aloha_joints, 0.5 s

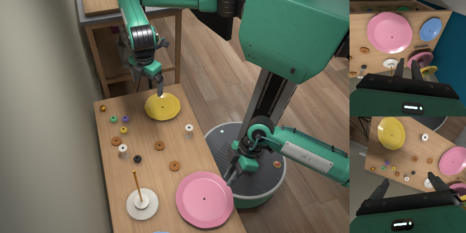R joints 78 67 -73 122 -91 97 -126, 476 -328 350, 0 0 -100, 0 100 0, 110. L joints 64 35 -81 119 41 -87 34, 552 89 235, 47 -6 -88, 65 70 31, 20. Torso joints 744. Base. Camera 956 170 1051, -48 -37 -79, -62 79 1
[1.115, 0.612, -1.413, 2.076, 0.712, -1.514, 0.601, 0.18, 1.353, 1.174, -1.268, 2.127, -1.589, 1.700, -2.202, 1.00, 0.744, 0.000, 0.000, 0.000]

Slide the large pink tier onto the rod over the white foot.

[0.998, 0.570, -1.766, 2.155, 0.094, -1.478, 0.492, 0.18, 1.354, 1.173, -1.268, 2.126, -1.588, 1.700, -2.203, 1.00, 0.743, 0.000, 0.000, 0.000]
